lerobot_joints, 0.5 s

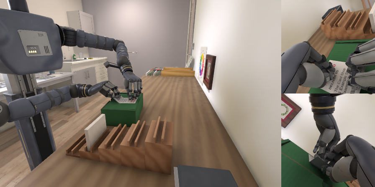R joints 36 13 -90 104 -55 -74 86, 476 110 98, 79 21 -58, 54 21 82, 0, tips 15 40 124, 21 52 124, 4 52 124, -12 51 121, -28 51 110. L joints 73 55 -97 110 44 -26 48, 543 125 96, 13 -27 -95, -81 52 -26, 0, tips 15 -42 124, 21 -51 126, 4 -50 125, -12 -51 122, -27 -53 110. Torso joints 721. Camera 859 -444 327, -40 86 -31, 91 41 -2
{"right_j1.pos": 36.2, "right_j2.pos": 12.6, "right_j3.pos": -90.0, "right_j4.pos": 103.7, "right_j5.pos": -55.2, "right_j6.pos": -73.5, "right_j7.pos": 86.4, "right_grip.pos": 0, "right_thumb_x.pos": 15.5, "right_thumb_y.pos": 40.0, "right_thumb_z.pos": 123.9, "right_index_x.pos": 21.4, "right_index_y.pos": 52.4, "right_index_z.pos": 124.4, "right_middle_x.pos": 3.7, "right_middle_y.pos": 51.7, "right_middle_z.pos": 124.0, "right_ring_x.pos": -12.2, "right_ring_y.pos": 51.3, "right_ring_z.pos": 120.8, "right_little_x.pos": -28.0, "right_little_y.pos": 50.7, "right_little_z.pos": 109.7, "left_j1.pos": 73.4, "left_j2.pos": 55.2, "left_j3.pos": -96.5, "left_j4.pos": 109.9, "left_j5.pos": 44.2, "left_j6.pos": -25.8, "left_j7.pos": 47.9, "left_grip.pos": 0, "left_thumb_x.pos": 14.5, "left_thumb_y.pos": -41.7, "left_thumb_z.pos": 123.9, "left_index_x.pos": 21.0, "left_index_y.pos": -51.3, "left_index_z.pos": 125.9, "left_middle_x.pos": 4.2, "left_middle_y.pos": -50.3, "left_middle_z.pos": 124.8, "left_ring_x.pos": -12.3, "left_ring_y.pos": -51.0, "left_ring_z.pos": 121.9, "left_little_x.pos": -27.3, "left_little_y.pos": -52.8, "left_little_z.pos": 109.6, "t1.pos": 720.8}

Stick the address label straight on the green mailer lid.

{"right_j1.pos": 36.3, "right_j2.pos": 12.5, "right_j3.pos": -89.7, "right_j4.pos": 104.1, "right_j5.pos": -54.9, "right_j6.pos": -73.7, "right_j7.pos": 85.9, "right_grip.pos": 17, "right_thumb_x.pos": 15.5, "right_thumb_y.pos": 29.6, "right_thumb_z.pos": 123.9, "right_index_x.pos": 21.3, "right_index_y.pos": 61.3, "right_index_z.pos": 125.4, "right_middle_x.pos": 3.7, "right_middle_y.pos": 61.7, "right_middle_z.pos": 124.9, "right_ring_x.pos": -12.2, "right_ring_y.pos": 61.7, "right_ring_z.pos": 121.2, "right_little_x.pos": -28.3, "right_little_y.pos": 62.7, "right_little_z.pos": 109.7, "left_j1.pos": 70.2, "left_j2.pos": 56.3, "left_j3.pos": -94.3, "left_j4.pos": 113.6, "left_j5.pos": 39.3, "left_j6.pos": -28.2, "left_j7.pos": 51.5, "left_grip.pos": 0, "left_thumb_x.pos": 15.6, "left_thumb_y.pos": -46.2, "left_thumb_z.pos": 122.3, "left_index_x.pos": 20.3, "left_index_y.pos": -46.7, "left_index_z.pos": 124.2, "left_middle_x.pos": 4.2, "left_middle_y.pos": -48.7, "left_middle_z.pos": 124.5, "left_ring_x.pos": -12.3, "left_ring_y.pos": -50.8, "left_ring_z.pos": 121.1, "left_little_x.pos": -27.4, "left_little_y.pos": -52.7, "left_little_z.pos": 109.6, "t1.pos": 720.7}
